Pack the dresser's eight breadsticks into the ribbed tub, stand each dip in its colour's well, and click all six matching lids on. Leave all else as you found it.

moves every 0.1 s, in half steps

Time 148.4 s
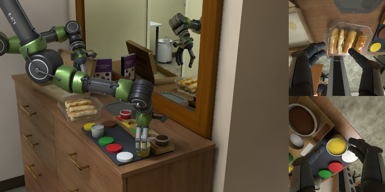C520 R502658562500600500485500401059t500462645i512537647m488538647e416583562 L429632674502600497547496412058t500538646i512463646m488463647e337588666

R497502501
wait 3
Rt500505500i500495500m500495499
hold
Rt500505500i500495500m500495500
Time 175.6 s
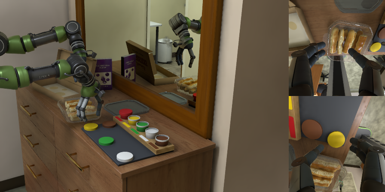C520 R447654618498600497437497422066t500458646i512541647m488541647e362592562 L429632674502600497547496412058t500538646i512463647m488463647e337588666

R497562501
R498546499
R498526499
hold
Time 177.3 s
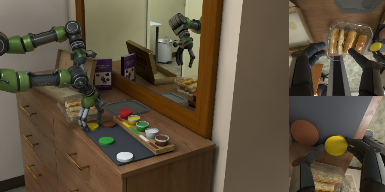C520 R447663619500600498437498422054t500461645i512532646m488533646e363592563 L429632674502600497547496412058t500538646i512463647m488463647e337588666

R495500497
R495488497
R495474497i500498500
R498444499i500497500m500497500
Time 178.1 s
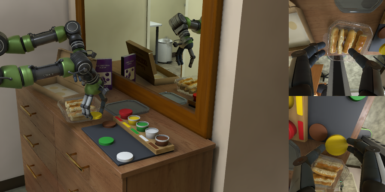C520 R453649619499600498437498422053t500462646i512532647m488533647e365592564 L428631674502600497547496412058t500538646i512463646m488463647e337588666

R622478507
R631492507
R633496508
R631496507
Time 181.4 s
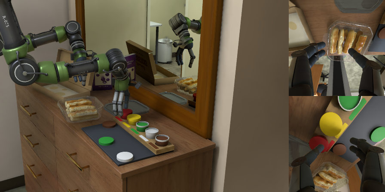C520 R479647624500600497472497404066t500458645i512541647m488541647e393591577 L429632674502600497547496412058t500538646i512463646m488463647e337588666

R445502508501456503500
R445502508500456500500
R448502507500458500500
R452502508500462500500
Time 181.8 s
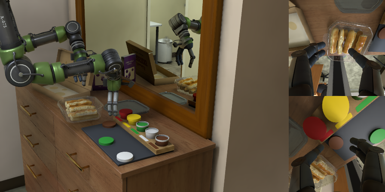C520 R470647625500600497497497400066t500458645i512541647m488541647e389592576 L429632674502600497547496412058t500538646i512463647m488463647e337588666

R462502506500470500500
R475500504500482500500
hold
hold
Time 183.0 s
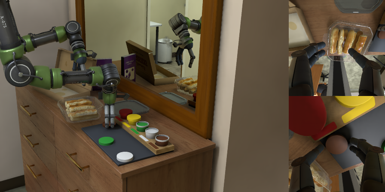C520 R466663626499600497511497401066t500458645i512541647m488541647e389592576 L429632674502600497547496412058t500538646i512463646m488463647e337588666

R497510498
hold
hold
hold
Rt500508500i500495500m500495500
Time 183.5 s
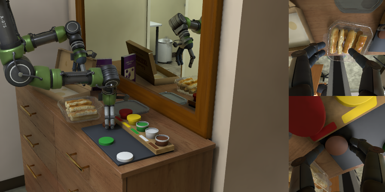C520 R466663626500600497511497401066t500458645i512541647m488541647e389592576 L429632674502600497547496412058t500538646i512463646m488463647e337588666

Rt500510500
Rt500505500
Rt500500499i500495500m500495500
Ri500495500m500495500
Ri500495500m500495500
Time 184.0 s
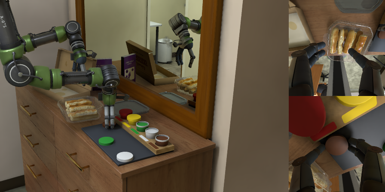C520 R466663626500600497511497401059t500460645i512537647m488536647e389592576 L429632674502600497547496412058t500538646i512463646m488463647e337588666

Rt500500501i500495500m500495500
Ri500495500
Rt500502500i500498499m500498499
Rt500505499i500497499m500497499
hold
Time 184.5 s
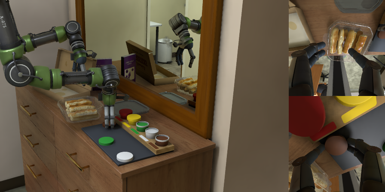C520 R466663626500600497511497401056t500461645i512534646m488534646e389592576 L429632674502600497547496412058t500538646i512463646m488463647e337588666

Rt500505500i500498500m500496500
R498492499
R498478499
R501454498i500498500
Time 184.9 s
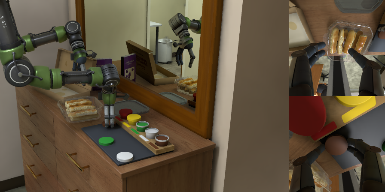C520 R466662626500600497511498401054t500462646i512533646m488533647e389592576 L429632674502600497547496412058t500538646i512463646m488463647e337588666

R502422497t500505499i500497500m500496499
R517412482m500495499
R544424454500504500500
R572450428500508500500
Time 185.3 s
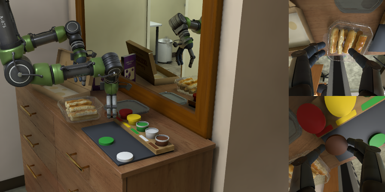C520 R470649622500600498510498401054t500462645i512533647m488533647e389592576 L429632674502600497547496412058t500538646i512463646m488463647e337588666

R592476409500510500500
R600490403500510500500
R602498399498508499500
R602498399498510499500
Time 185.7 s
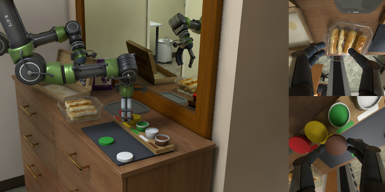C520 R487647606499600498505498400054t500462645i512533647m488533647e401590575 L429632674502600497547496412058t500538646i512463646m488463647e337588666

R600498400498510499500
R600498400498510499500
R600498400498510499500
R600498400498508499500
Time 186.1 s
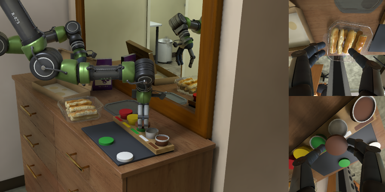C520 R504648590499600498499498400054t500462645i512533647m488533647e416584572 L429632674502600497547496412058t500538646i512463646m488463647e337588666

R600498400498508499500
R589504410500508500500
R569516431
R543526455499506497500
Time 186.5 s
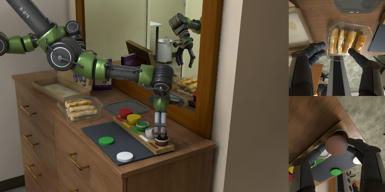C520 R519650576498600498495498400054t500462645i512533647m488533647e433574566 L429632673502600497547496412058t500538646i512463646m488463647e337588666

R517528478
R504522493499502497500
hold
hold
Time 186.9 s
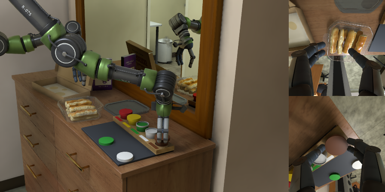C520 R520653574499600498494498400054t500462645i512533647m488533647e437570565 L429632674502600497547496412058t500538646i512463647m488463647e337588666

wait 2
Rt500502500i500498500m500498500
Rt500499500i500500501m500500501
Rt500499500i500502500m500502500
R496498500t500497500i500503500m500503500
Rt500496500i500504500m500504500
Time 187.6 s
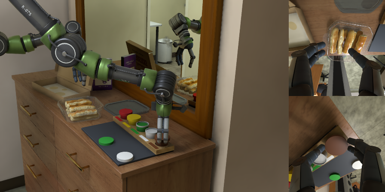C520 R520653574500600498494498400057t500461645i512535647m488535647e437570565 L429632674502600497547496412058t500538646i512463646m488463647e337588666

Rt500496500i500505500m500505500
Rt500499500i500505500m500505500
hold
R497486501
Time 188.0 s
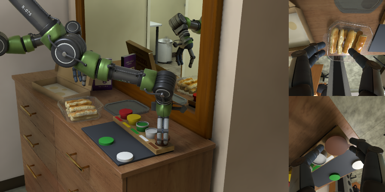C520 R520653574500600498494498400065t500458645i512540647m488540647e437570565 L429632674502600497547496412058t500538646i512463646m488463647e337588666

R497470501
R482458492500504500500
R454460476500512500500
R419472457500522500500
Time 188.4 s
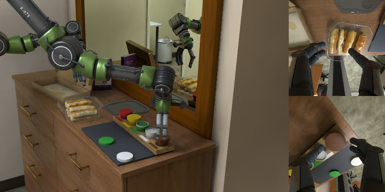C520 R519648573500600498492498400066t500458645i512540647m488541647e432574565 L429632674502600497547496412058t500538646i512463646m488463647e337588666

R392486439500530500500
R375496432499534502500
R369502427499536502500
R379504434499534502500
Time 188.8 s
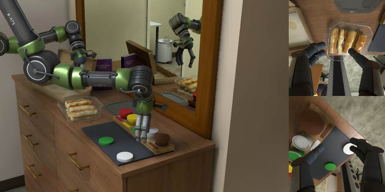C520 R500647562499600498474498403066t500458645i512540647m488541647e411586563 L429632673502600497547496412058t500538646i512463646m488463647e337588666

R396504444500530500500
R426502461500522500500
R457502478
hold
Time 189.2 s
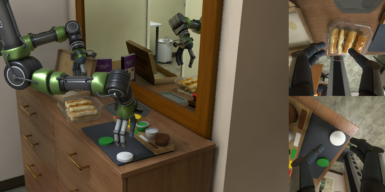C520 R487648555499600498461498408066t500458645i512540647m488541647e397590564 L429632674502600497547496412058t500538646i512463646m488463647e337588666

R495500497
hold
hold
R496522500
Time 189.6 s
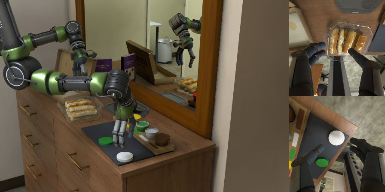C520 R486648554499600498460498408066t500458645i512540647m488541647e397591564 L429632674502600497547496412058t500538646i512463646m488463647e337588666

R496548500498500499500
R493568501
R496572500
R497560501
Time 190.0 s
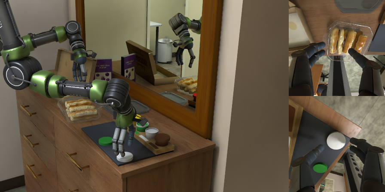C520 R486657554499600497460497408066t500458645i512540647m488541647e397590564 L429632674502600497547496412058t500538646i512463646m488463647e337588666

R497544501
R497524501
hold
hold
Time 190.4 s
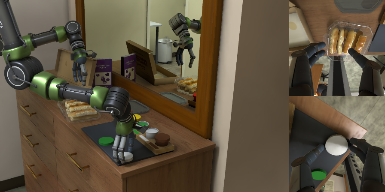C520 R486663554499600497460497408065t500458645i512540647m488541647e398590564 L429632674502600497547496412058t500538646i512463646m488463647e337588666

hold
Rt500500501
hold
Rt500505501i500495500m500495500
Rt500505500
Ri500495500m500495500
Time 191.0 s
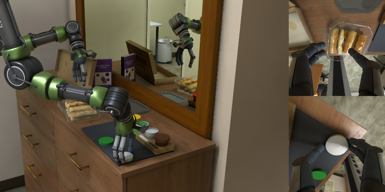C520 R486663554499600498460498408061t500459646i512537647m488538647e398590564 L429632674502600497547496412058t500538646i512463646m488463647e337588666

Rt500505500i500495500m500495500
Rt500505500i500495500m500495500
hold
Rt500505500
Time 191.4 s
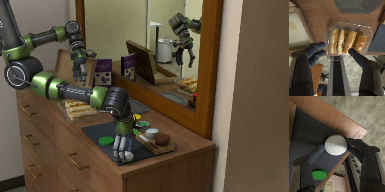C520 R486663554499600498460498408055t500460646i512532647m488533647e398590564 L429632674502600497547496412058t500538646i512463646m488463647e337588666

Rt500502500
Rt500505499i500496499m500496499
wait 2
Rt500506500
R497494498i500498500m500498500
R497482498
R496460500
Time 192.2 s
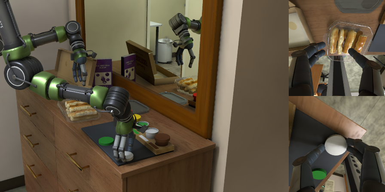C520 R486662554499600498460497408053t500461645i512531647m488532647e398590564 L429632673502600497547496412058t500538646i512463647m488463647e337588666

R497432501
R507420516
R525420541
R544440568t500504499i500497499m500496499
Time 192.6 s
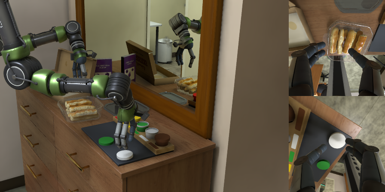C520 R488650557499600497460497408047t500466645i512529646m488530647e397590564 L429632673502600497547496412058t500538646i512463646m488463647e337588666

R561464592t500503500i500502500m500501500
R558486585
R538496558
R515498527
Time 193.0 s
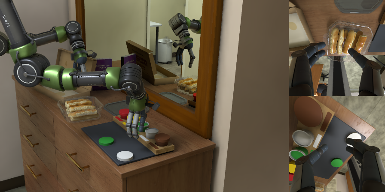C520 R497647570499600497460497408046t500468645i512531646m488531647e404589566 L429632674502600497547496412058t500538646i512463646m488463647e337588666

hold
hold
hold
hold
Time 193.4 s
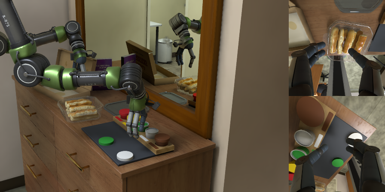C520 R497647570499600497460497408046t500468645i512531646m488531647e405589567 L429632673502600497547496412058t500538646i512463646m488463647e337588666

hold
R485502485t500494500i500506500m500506500
R470508467t500490500i500510500m500510500
R452514446
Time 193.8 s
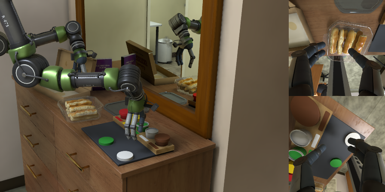C520 R495648567499600497460497408059t500461645i512537647m488537647e403589566 L429632674502600497547496412058t500538646i512463647m488463647e337588666

R443516434
R445516435
R454512447
R470508467
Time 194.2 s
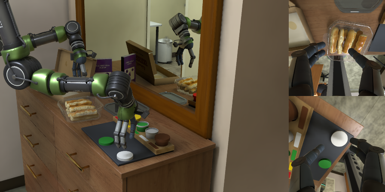C520 R487651557499600498460497408065t500458645i512541646m488541647e397591565 L429632673502600497547496412058t500538646i512463646m488463647e337588666

hold
hold
hold
hold
hold
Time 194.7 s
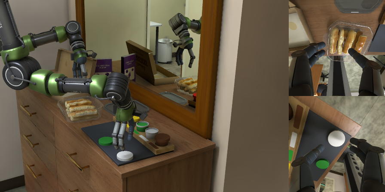C520 R486651556499600497460497408065t500458645i512541646m488541647e396591565 L429632674502600497547496412058t500538646i512463647m488463647e337588666

R498518499
R498540499
R498554499
R498554499
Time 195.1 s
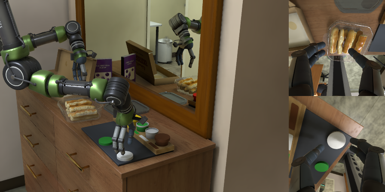C520 R486656556499600497460497408065t500458645i512541646m488541647e397591564 L429632674502600497547496412058t500538646i512463646m488463647e337588666

R497544501501500498500
R497534501
R497520501
R497508501500500500500
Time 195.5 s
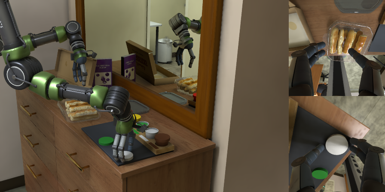C520 R486663556499600498460498408065t500459645i512541646m488541647e397590564 L429632674502600497547496412058t500538646i512463646m488463647e337588666

R498502499
hold
hold
Rt500499501
Rt500505500i500495500m500495500
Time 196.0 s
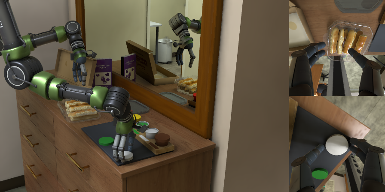C520 R486663556499600498460498408065t500459645i512541646m488541647e398590564 L429632674502600497547496412058t500538646i512463646m488463647e337587666

hold
Rt500505500i500495500m500495500
Rt500505500i500495500m500495500
Rt500505500i500495500m500495500
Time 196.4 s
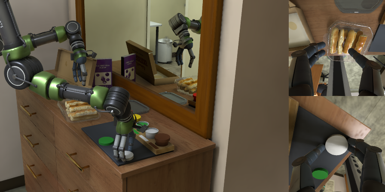C520 R486663556499600498460498408057t500460645i512534646m488534647e398590564 L429632674502600497547496412058t500538646i512463647m488463647e337588666

Rt500501500i500500501m500499500
Rt500505500i500498500m500498500
Rt500506500m500497500
Ri500497499
hold
R497494498
R497480498t500506500i500498500
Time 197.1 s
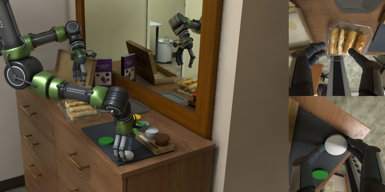C520 R486663556499600498460498408054t500461645i512532646m488533647e398590564 L429632674502600497547496412058t500538646i512463646m488463647e337588666

R497452501m500497499
R500418504i500497500m500496499
R515408527
R538424558
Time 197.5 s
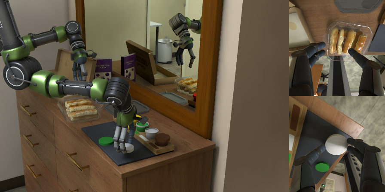C520 R487653557499600498460498408053t500463646i512533647m488533647e397591564 L429632673502600497547496412058t500538646i512463646m488463647e337588666

R564452591
R578476610
R585490619
R585496619
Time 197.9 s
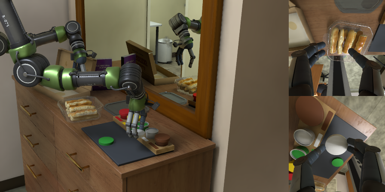C520 R498647573499600497460497408053t500463646i512533647m488533647e406588567 L429632674502600497547496412058t500538646i512463646m488463647e337588666

R575504608
R559516588
R538526558
R518530529
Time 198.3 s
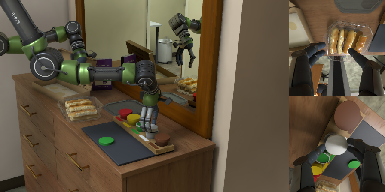C520 R510649589498600497460497408053t500463646i512533647m488533647e417584571 L429632674502600497547496412058t500538646i512463646m488463647e337588666

R505524512
hold
hold
hold
